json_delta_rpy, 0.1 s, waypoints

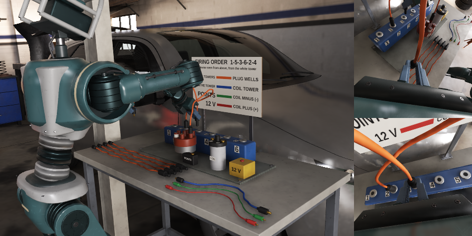R 640 16 990, 69 1 -72, 0 -100 -1, 18. L 437 230 1030, 33 -59 -73, -87 -49 0, 15. Base. Camera -446 -1093 1330, 64 74 -22, 74 -67 -5

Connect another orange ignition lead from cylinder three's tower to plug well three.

{"right": {"position": {"x": 10.0, "y": 0.3, "z": -7.2}, "rotation": {"roll": -0.4, "pitch": 0.0, "yaw": 0.1}, "grip": 0.00}, "left": {"position": {"x": 14.0, "y": -8.1, "z": 4.6}, "rotation": {"roll": -0.2, "pitch": -0.1, "yaw": 0.3}, "grip": 0.00}, "base": {"forward": 0.2, "left": 0.5, "turn_left": 0.0}}
